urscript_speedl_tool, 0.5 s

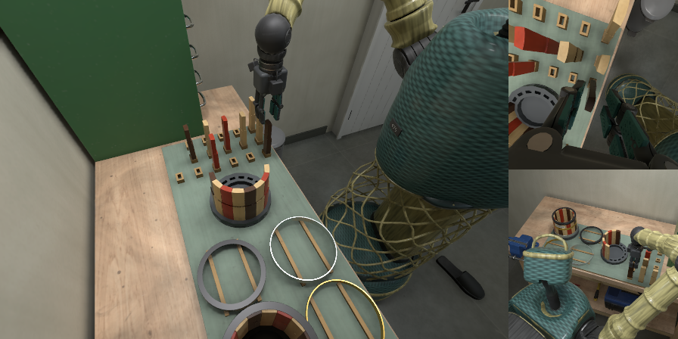R 48 470 637, 0 100 0, 92 0 39, 37. Base. Camera 653, 1 76 65, 100 -1 0

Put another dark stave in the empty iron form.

speedl(in_tool([0.001, 0.001, 0.050, 0.00, 0.00, 0.00]), a=5)
rq_move(239)
set_base([0.000, 0.000, 0.000])
